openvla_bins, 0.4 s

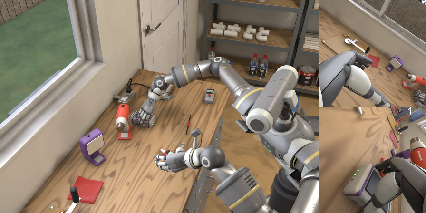R -67 64 1791, -26 69 68, -37 58 -73, 81, tips 13 -18 100, 17 93 102, 3 97 101, -11 97 98, -24 94 81. L 33 152 1154, -17 -16 97, 90 -44 8, 81, tips 13 10 103, 18 -89 104, 3 -89 105, -11 -90 102, -24 -88 86. Camera 1179, -3 -79 -61

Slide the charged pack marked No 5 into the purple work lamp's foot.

128 128 128 128 128 128 247 128 139 132 128 120 132 128 119 131 128 119 131 128 117 135 128 128 128 128 128 128 255 128 128 128 128 128 128 128 128 128 128 128 128 128 128 128
